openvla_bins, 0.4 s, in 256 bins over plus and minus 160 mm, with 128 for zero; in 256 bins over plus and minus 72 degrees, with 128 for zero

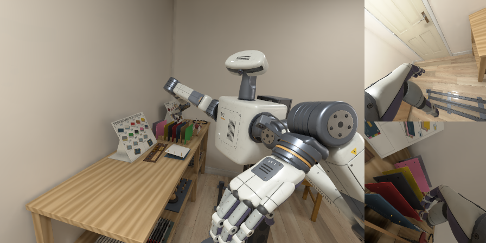R -42 -25 1649, 16 67 72, -93 -14 34, 13, tips 15 32 124, 23 61 125, 6 61 125, -10 40 66, -21 39 59. L 112 189 324, -6 97 25, 95 -3 32, 96, tips 15 12 123, 21 -106 124, 4 -106 125, -13 -107 122, -28 -104 102. Base. Camera 590, 5 -97 -25

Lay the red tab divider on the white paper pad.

128 130 128 128 128 128 35 128 128 128 128 128 128 128 128 128 128 128 128 128 128 128 128 128 128 128 128 128 255 128 128 128 128 128 128 128 128 128 128 128 128 128 128 128 128 128 128
